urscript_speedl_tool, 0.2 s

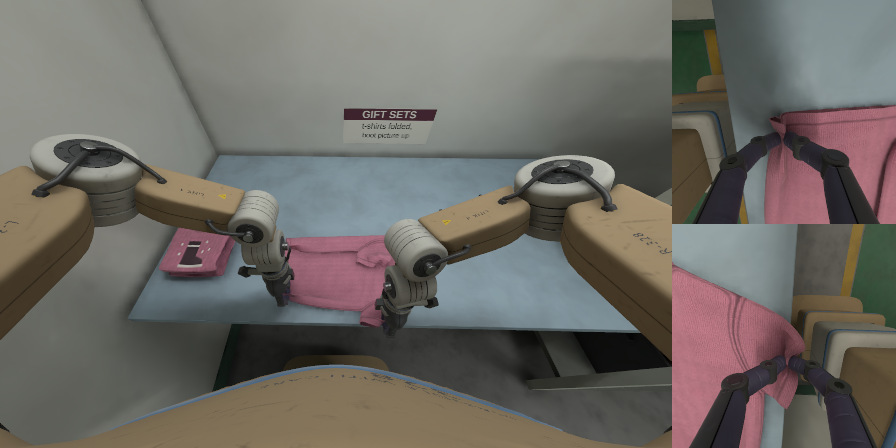R 124 594 156, 0 100 1, -1 1 -100, 0, tips 0 -5 146, 0 12 147. L -134 595 224, 0 100 0, 1 0 100, 0, tips 0 6 146, 0 -10 147. Base. Head 0 52. Camera 621, 0 79 61, 100 0 0

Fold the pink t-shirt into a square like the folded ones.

speedl(in_tool([-0.001, -0.036, -0.071, 0.00, 0.00, 0.00]), a=5) # right
rq_move(255) # right
set_thumb([0.000, 0.000, 0.000]) # right
set_index([0.000, 0.000, 0.000]) # right
speedl(in_tool([-0.005, 0.006, -0.020, 0.10, 0.00, 0.00]), a=5) # left
rq_move(255) # left
set_thumb([0.000, 0.000, 0.000]) # left
set_index([0.000, 0.000, 0.000]) # left
set_base([0.000, 0.000, 0.00])
set_head([0.00, 0.00])
